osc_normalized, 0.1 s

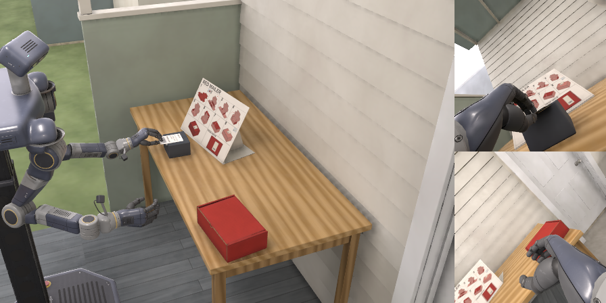R 388 -276 965, 67 73 -8, 74 -68 0, 41, tips 15 19 125, 21 74 126, 4 75 125, -12 75 122, -27 77 109. L 576 322 859, 91 -2 -42, -42 1 -91, 0, tips 15 -41 124, 21 -53 124, 5 -53 125, -13 -51 121, -28 -51 109. Base. Camera 138 -1747 2085, 30 80 -52, 93 -36 0

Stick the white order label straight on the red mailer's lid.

[0.000, 0.000, 0.000, 0.000, 0.000, 0.000, 0.14, 0.000, 0.000, 0.000, 0.000, 0.000, 0.000, 0.000, 0.000, 0.000, 0.000, 0.000, 0.000, 0.000, 0.000, 0.000, 0.000, 0.000, 0.000, 0.000, 0.000, 0.000, 1.00, 0.000, 0.000, 0.000, 0.000, 0.000, 0.000, 0.000, 0.000, 0.000, 0.000, 0.000, 0.000, 0.000, 0.000, 0.000, 0.000, 0.000, 0.000]
